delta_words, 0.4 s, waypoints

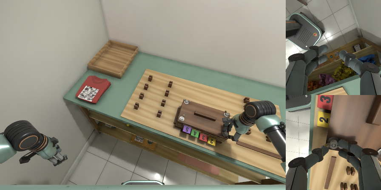R 438 698 262, 0 100 0, 13 0 99, 19, tips 0 -18 145, 12 18 146, -12 18 147. L -363 652 148, 0 100 0, -61 0 79, 23, tips 0 21 146, 12 -19 147, -12 -20 147. Base. Head 0 54. Camera 1641, 0 81 58, 100 0 0

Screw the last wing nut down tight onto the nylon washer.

R left 1 near 2 cw 17 open 1t500500500i500499500m500500500 L right 0 open 1t500500499i500500500m500501499 B500500500
